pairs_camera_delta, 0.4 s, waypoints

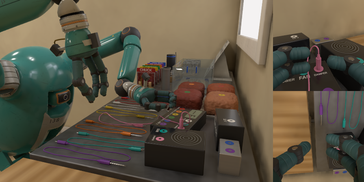R -99 4 536, 23 94 24, 31 -31 90, 22, tips 0 -20 146, 12 19 147, -12 19 147. L 108 46 726, 67 25 -70, -74 23 -63, 22, tips 0 20 130, 12 -19 130, -12 -19 131. Base. Camera 346, -1 -97 -26

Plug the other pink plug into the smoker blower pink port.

R: position x=+0 y=+0 z=+0 grip=-1 thumb thumb_x=+0 thumb_y=+0 thumb_z=+0 index index_x=+0 index_y=+0 index_z=+0 middle middle_x=+0 middle_y=+0 middle_z=+0 | L: position x=-25 y=-57 z=+8 rotation rx=-14.2 ry=-14.9 rz=+15.0 grip=-1 thumb thumb_x=+0 thumb_y=+0 thumb_z=+0 index index_x=+0 index_y=+0 index_z=+0 middle middle_x=+0 middle_y=+0 middle_z=+0 | base forward=+0 left=+0 turn_left=+0.0
